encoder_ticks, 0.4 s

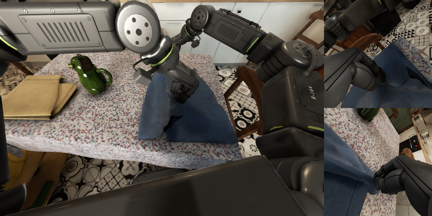R joints 96 42 -86 77 103 -61 -35, 633 -176 76, 18 -8 -98, 43 90 0, 0, tips 13 51 97, 19 49 106, 4 38 101, -10 40 102, -24 41 92. L joints 114 17 -88 112 119 -53 -8, 314 -112 132, 0 1 -100, 20 98 1, 0, tips 12 -31 103, 18 -41 105, 3 -39 105, -11 -38 102, -23 -40 92. Torso joints 517. Base. Head -11 54. Camera 125 -15 377, 57 -11 -82, -20 -98 0
3143,2529,1070,2927,3215,1349,1652,0,13,51,97,19,49,106,4,38,101,-10,40,102,-24,41,92,3347,2241,1046,3326,3406,1444,1960,0,12,-31,103,18,-41,105,3,-39,105,-11,-38,102,-23,-40,92,517,0,0,2048,1918,2667

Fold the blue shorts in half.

3128,2604,1075,2951,3253,1340,1574,0,18,67,84,16,25,94,4,36,100,-10,40,102,-23,41,92,3355,2082,1020,3239,3358,1503,2029,0,18,-67,81,14,-18,92,5,-27,98,-11,-38,102,-23,-40,92,516,0,0,2048,1919,2667
